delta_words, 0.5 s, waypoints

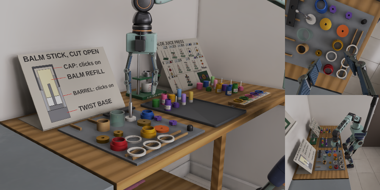R -1 259 1062, 0 100 0, 99 0 -13, 70. Base. Camera 441, 0 26 97, 100 -1 0

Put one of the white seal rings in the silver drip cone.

R right 0 tipaway 0 B490522500
